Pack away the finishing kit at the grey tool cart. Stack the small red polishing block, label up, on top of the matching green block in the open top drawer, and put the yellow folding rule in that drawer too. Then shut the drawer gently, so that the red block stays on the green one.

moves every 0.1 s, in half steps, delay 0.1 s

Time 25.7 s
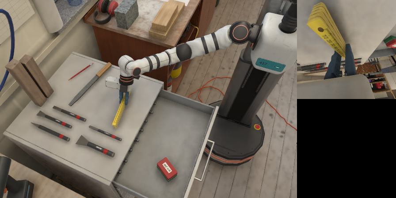C556 R460752414488591460596500471016e534709454

R548476446504490502500
R563488434505488503500
R574496436504488502500
R579502443504488502500
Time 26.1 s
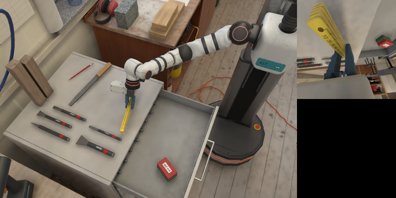C556 R471747402488592462597504478016e535713456

R584506451504488500500
R589512458503488499500
R591518468501488498500
R591530479499486497500
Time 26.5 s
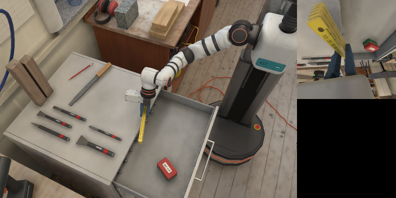C556 R489749392490593464599506486016e539720459

R586544488500484496500
R581556494498482495500
R576564499496482495500
R571560500494486494500
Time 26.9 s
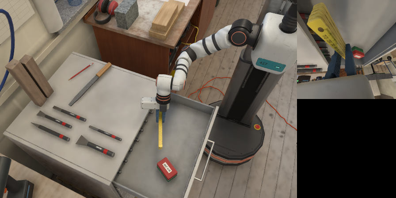C556 R507759390496593463600504498016e543725466

R564550496494490494500
R551538494493492496500
R540526494495494497500
R525516496
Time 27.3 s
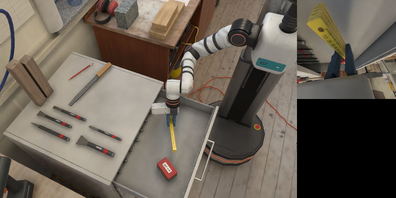C556 R520769389502591458600501506016e549730473

R511508497
R504504497
hold
R501502498498500499500
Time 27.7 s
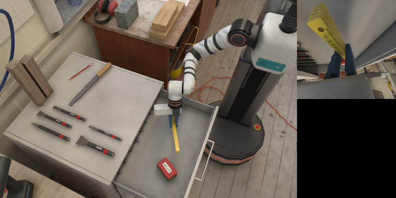C556 R522770389503591458600500507016e551731473

hold
hold
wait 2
R500502496
hold
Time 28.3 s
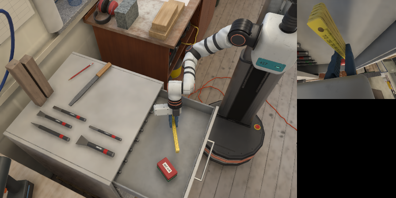C556 R522770389503590458600499507016e550731474

hold
R502502496
hold
hold
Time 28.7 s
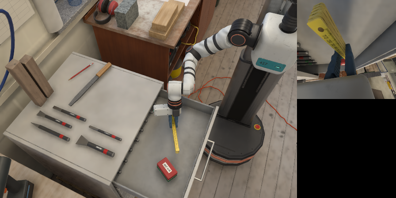C556 R522770389503590457600500507016e551732473

R502516501
R504530502497502501500
R505536503
R505538503
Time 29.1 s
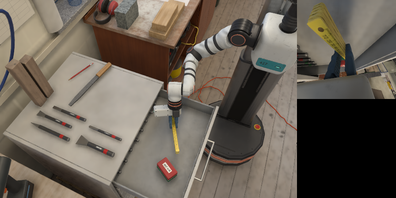C556 R522773389503590457600500506016e552733473

R502534501
R501528498
R501520498
R501512498
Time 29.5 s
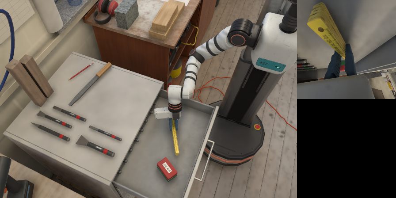C556 R523781390503590457600500506016e556736472

R503506499
hold
R501504498
hold
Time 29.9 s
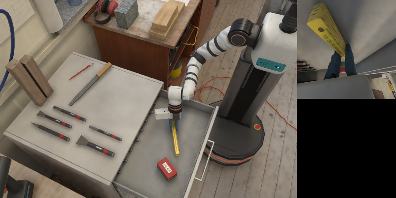C556 R523782390502590457600500506016e557737472

R501504498498500499517
R504504497
R505504498
R504502497
R502502496
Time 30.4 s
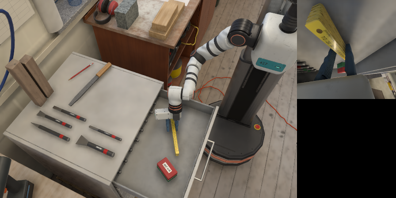C556 R523782390503590457600499506033e557737472

hold
hold
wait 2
R501498498
R501486498e491476504
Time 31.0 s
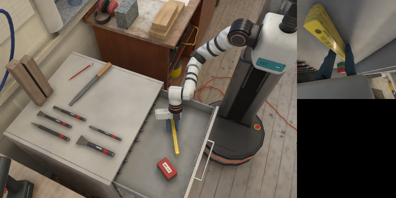C556 R524782390503590456600499506033e557737472

R501472498e493460505
R503460499e490450506
R503450499e484446507
R501452498e484446507
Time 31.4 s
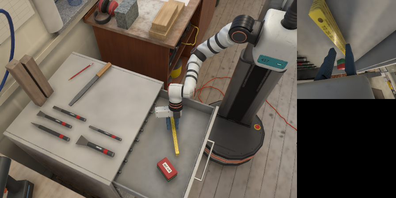C556 R524776390503590456600500506033e557731472

R501462498e488450505
R501468498e492454502
R501464498e491452504
R501462498e491450504
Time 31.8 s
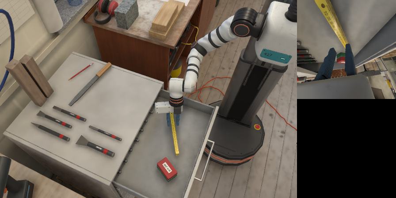C556 R524766390503590456600499506033e557722473

R501464498e492452502
R501474498e497458501
R501488498e496470503
hold
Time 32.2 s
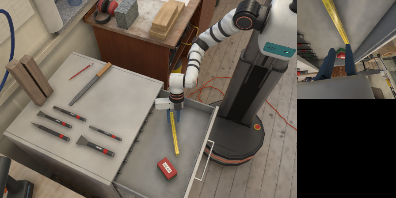C556 R524758390503590456600500506033e557713472

hold
hold
hold
R515502494500492500500
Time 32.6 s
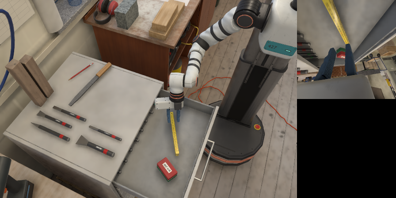C556 R524757390503590456600499506033e558712472

R529502489498484499500
R543502485498476499500
R555502482498470499500
R562502484496468498500
